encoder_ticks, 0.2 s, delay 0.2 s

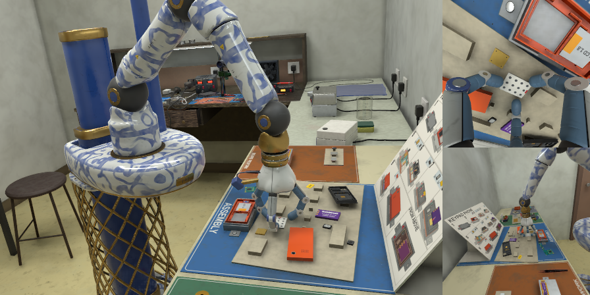R joints -14 44 -2 106 3 31 -109, 505 95 8, 0 0 -100, -49 87 0, 47, tips 0 -32 133, 28 16 133, -27 16 133. Torso joints 541. Base. Camera 1035 -498 474, -73 61 -32, 66 74 -10
1890,2543,2022,3250,2079,2401,806,47,0,-32,133,28,16,133,-27,16,133,541,0,0,2048

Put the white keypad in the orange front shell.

1890,2549,2023,3249,2079,2395,806,47,0,-31,133,26,15,133,-27,16,133,541,0,0,2048
